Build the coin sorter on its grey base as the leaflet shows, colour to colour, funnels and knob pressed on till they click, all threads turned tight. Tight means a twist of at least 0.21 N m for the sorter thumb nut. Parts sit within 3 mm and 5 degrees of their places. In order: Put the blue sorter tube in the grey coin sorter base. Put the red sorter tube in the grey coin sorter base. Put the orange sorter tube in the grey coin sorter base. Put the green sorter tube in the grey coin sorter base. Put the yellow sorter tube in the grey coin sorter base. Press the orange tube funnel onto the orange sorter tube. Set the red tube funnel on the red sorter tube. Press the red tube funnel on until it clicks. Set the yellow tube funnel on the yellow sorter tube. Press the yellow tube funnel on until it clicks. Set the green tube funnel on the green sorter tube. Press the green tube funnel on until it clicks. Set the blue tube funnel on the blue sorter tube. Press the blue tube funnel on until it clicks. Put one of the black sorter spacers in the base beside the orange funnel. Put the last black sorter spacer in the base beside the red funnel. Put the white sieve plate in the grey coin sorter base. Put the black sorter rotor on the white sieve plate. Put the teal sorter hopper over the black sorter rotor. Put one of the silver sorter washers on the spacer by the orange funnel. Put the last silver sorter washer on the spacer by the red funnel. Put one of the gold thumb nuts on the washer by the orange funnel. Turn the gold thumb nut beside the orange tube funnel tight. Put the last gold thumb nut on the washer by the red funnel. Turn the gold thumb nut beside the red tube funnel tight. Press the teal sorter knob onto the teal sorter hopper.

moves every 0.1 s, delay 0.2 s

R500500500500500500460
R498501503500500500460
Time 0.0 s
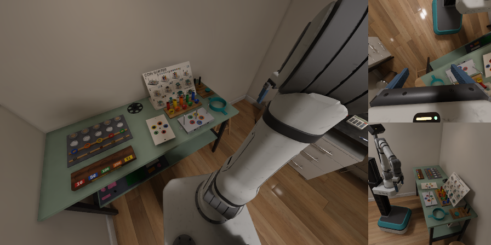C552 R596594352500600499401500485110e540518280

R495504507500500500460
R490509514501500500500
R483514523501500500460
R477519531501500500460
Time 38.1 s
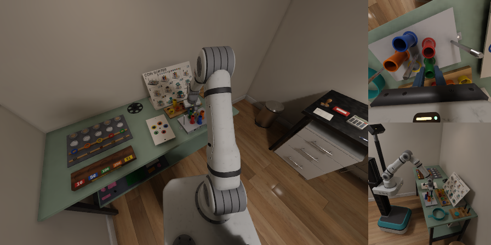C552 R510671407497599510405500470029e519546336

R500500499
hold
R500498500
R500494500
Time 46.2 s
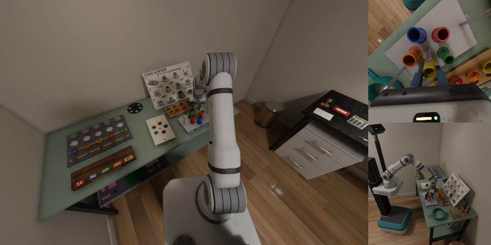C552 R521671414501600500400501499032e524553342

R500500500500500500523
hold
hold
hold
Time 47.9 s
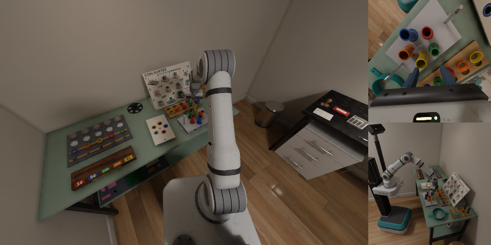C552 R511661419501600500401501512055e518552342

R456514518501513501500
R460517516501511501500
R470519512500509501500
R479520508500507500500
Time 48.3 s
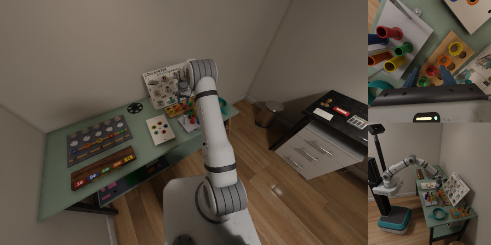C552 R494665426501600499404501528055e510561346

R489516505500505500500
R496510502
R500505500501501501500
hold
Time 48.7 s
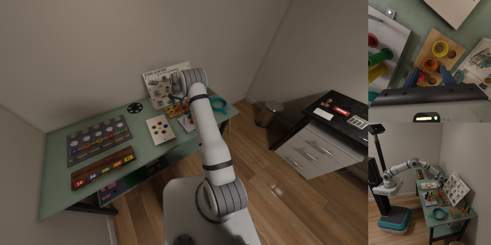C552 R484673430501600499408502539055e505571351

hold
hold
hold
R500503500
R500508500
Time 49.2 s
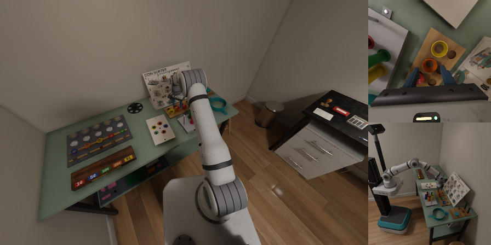C552 R484674430500600500408500540055e505570351

R500513500
R500515500
R500513500
R500508500
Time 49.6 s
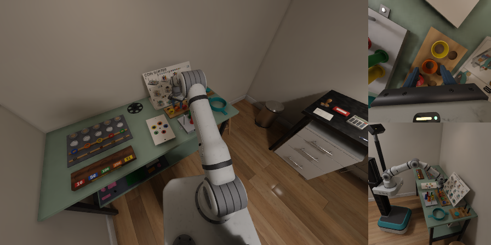C552 R484678430500600500408500540055e504573352

R500503500
hold
hold
R500500500500500500480
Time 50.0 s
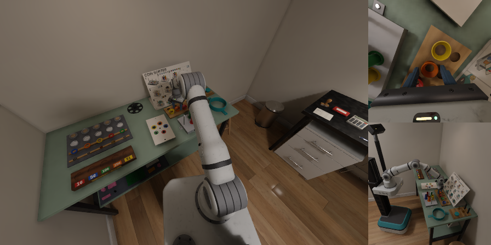C552 R484681430500600500408500540055e504574353

hold
hold
hold
hold
hold
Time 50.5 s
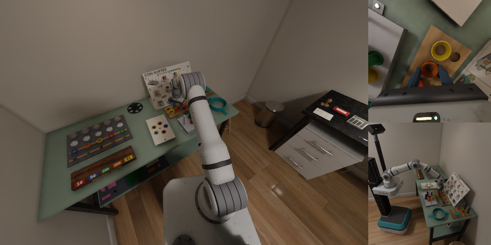C552 R484681430500600500408500540044e504575353

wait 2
R500495499
R502489499
R509480499
R518474500
R530472499
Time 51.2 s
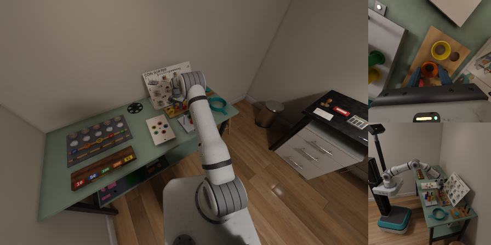C552 R485678430500600500408500539044e505571352

R540474498499499500500
R546476496
R547478493
R545479486
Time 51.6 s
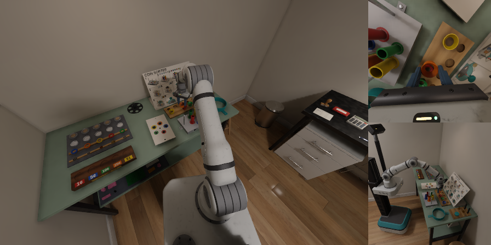C552 R496668430500600500408500539044e512565349

R543479479500499499500
R539479472
R534480467
R529485466
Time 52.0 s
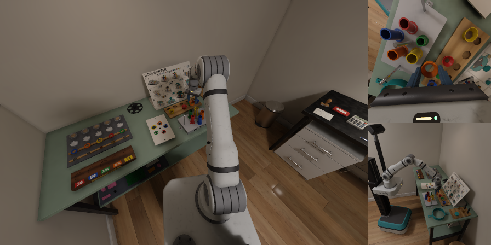C552 R518658422500600500407501538044e524551341

R525491469500499500500
R519502476
R513511484
R506513493
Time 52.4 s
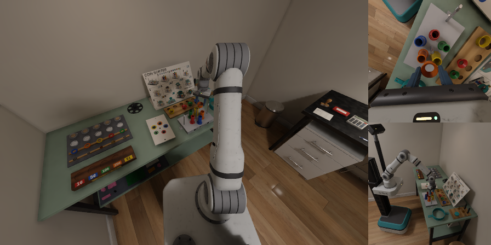C552 R530653409500600500407500537044e529541332

R502510498
R500505499
hold
R499501500
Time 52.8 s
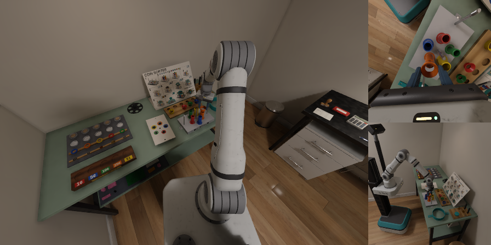C552 R532657406500600500407501537044e530541332

hold
R500500500
hold
hold
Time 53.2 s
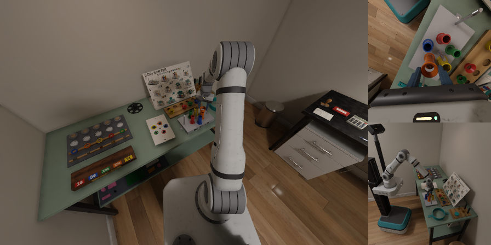C552 R532658406500600500407501537044e530542332

hold
R500500500
R500502500
R500504500
R500506500
R500505500
R500505500
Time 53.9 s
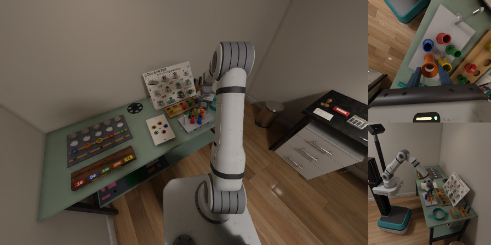C552 R532659406500600500407501537044e530542333

R500505500
R500506500
R500505500
R500505500
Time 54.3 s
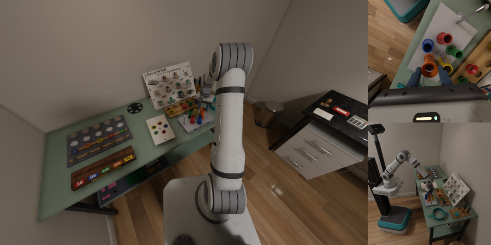C552 R532662406500600500407501537044e530544334

R500505500
R500505500
R500506499
R500508499
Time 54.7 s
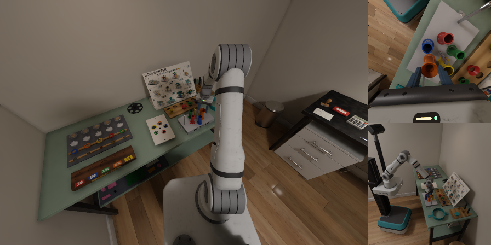C552 R532663406500600500407500537044e530544335

R500510499
R500512499
R500513499
hold
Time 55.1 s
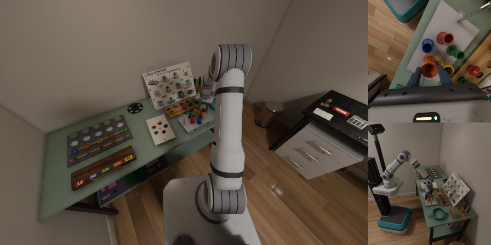C552 R532663406500600500407500537044e530544336

hold
R501510499
R500507500
R500504500
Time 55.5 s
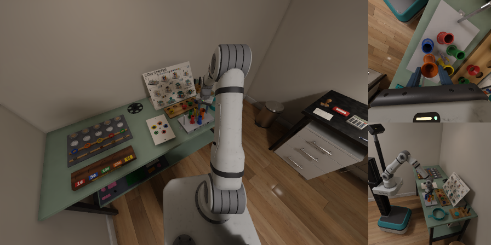C552 R532664406500600501407500537044e530544336

R500502499
hold
hold
R500500500500500500500
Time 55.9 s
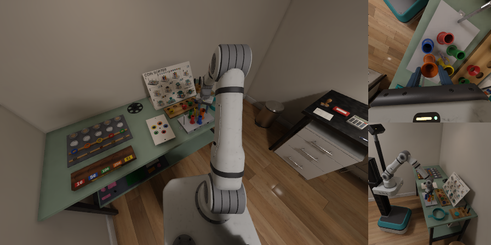C552 R532664406500600500407500537044e530544335

hold
hold
hold
R500500500500500500511
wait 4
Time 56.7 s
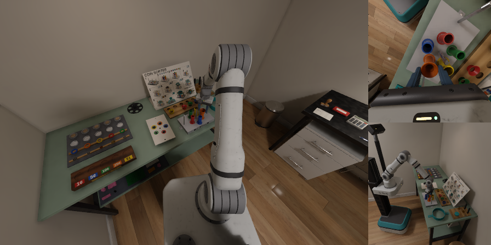C552 R532664406500600500407500537044e530544335

R500497500
R500492499
R496487503
R490483509
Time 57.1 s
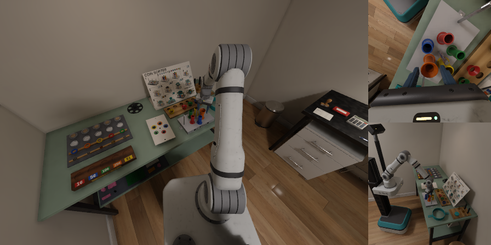C552 R532663406500600500407500537055e530544335

R479488519
R468498528
R460508534499501500500
R458513536
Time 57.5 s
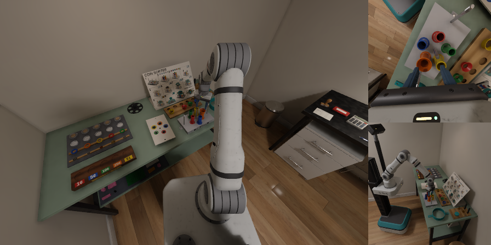C552 R527658410500600500407500537055e528544335

R459517535
R460519533
R466521528
R475523522
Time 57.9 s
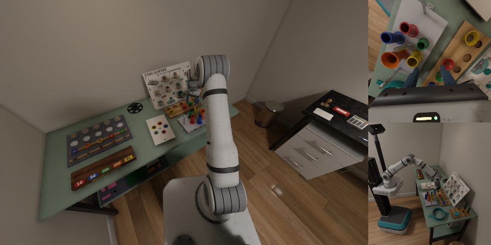C552 R508664426501600499407501538055e516561348

R485521513
R493516506
R498508502
R500503500
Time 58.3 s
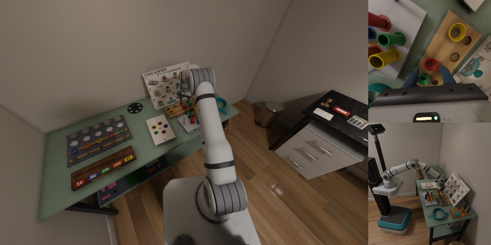C552 R498673434501600499407501538055e512572353

hold
hold
hold
R501504500
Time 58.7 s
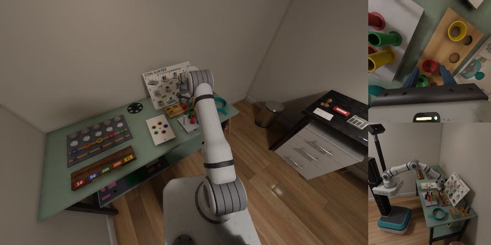C552 R498674435500600499407501538055e512572354

R501509500
R500513500
R500514500
R500512500
R500509500
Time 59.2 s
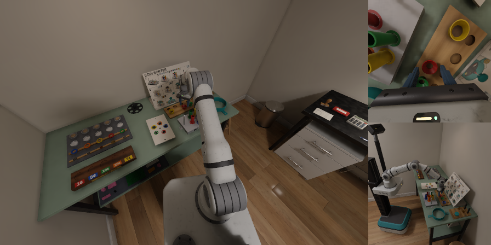C552 R498678435500600499407501538055e512574355

R500504500
hold
hold
hold
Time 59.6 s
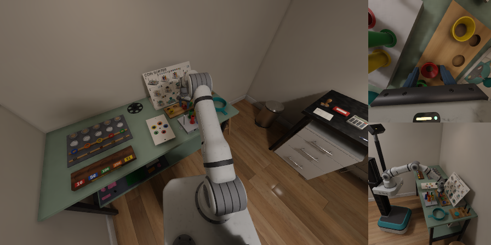C552 R498682435500600499407501538055e512577356

R500500500500500500480
hold
hold
hold
hold
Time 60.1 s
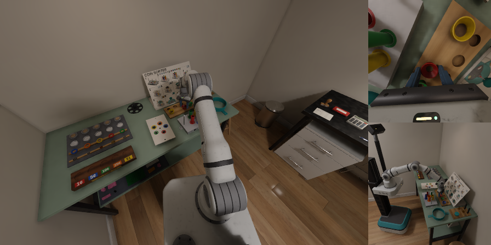C552 R498682435500600499407501538044e512577356

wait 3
R500494500
R500487500
R501475499
R502466496
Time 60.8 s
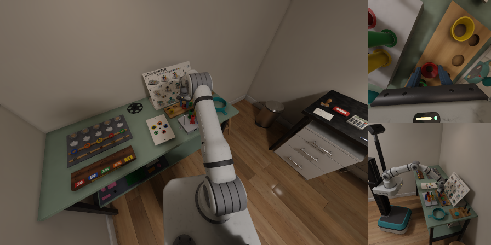C552 R498679435500600499407501538043e512575355

R505460485
R510461473
R514467462
R517475456
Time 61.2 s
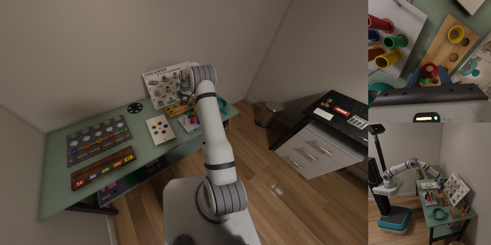C552 R500666431500600500407500538043e513567351

R517480452
R517483451
R517488453499501500500
R517494457
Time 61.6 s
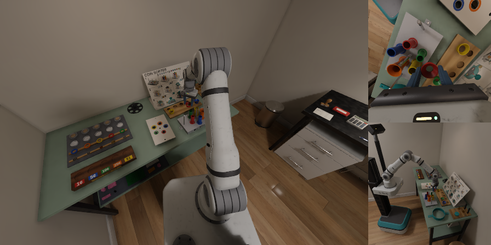C552 R508654409500600500407500538043e518543333

R513503467
R508511477
R504513489
R502511497
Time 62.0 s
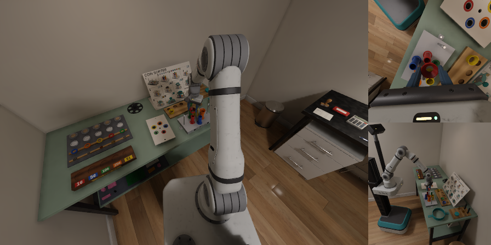C552 R513655395500600499408500539043e521536325

R500506500
R500503500
hold
hold
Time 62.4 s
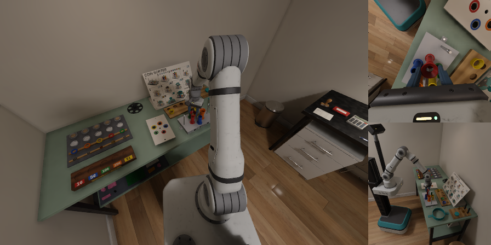C552 R513658394500600499408501539043e521537326

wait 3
R499501500
R499503501
R499505501
R500505500
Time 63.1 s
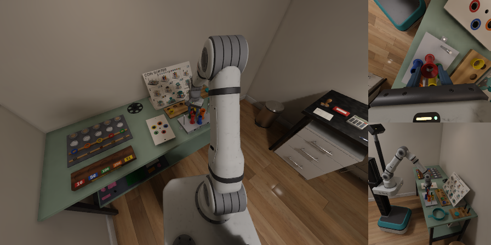C552 R513659394500600499408500539043e521537326

R500505500
R500506500
R500506500
R500505499
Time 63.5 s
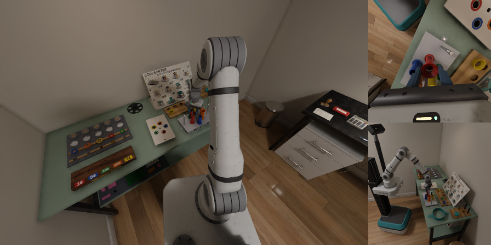C552 R513661394500600499408500539043e521538328

R500505499
R500508500
R500509501501500500500
R500509499
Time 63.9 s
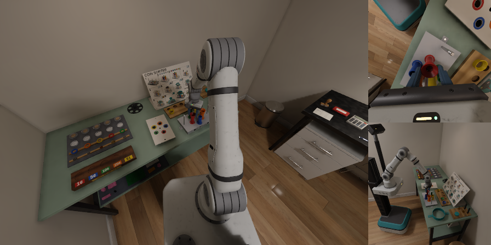C552 R513663394500600499408501538043e521539329

R499510498
R500511498
R500513498
R499514498
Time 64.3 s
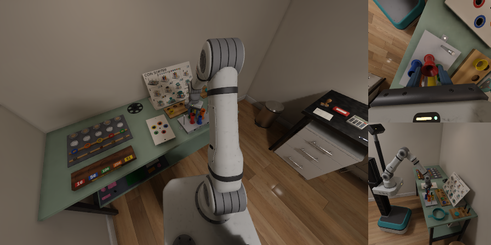C552 R513663395500600501408500539043e521539329

R499514498498500500500
hold
R498510498
R498507498
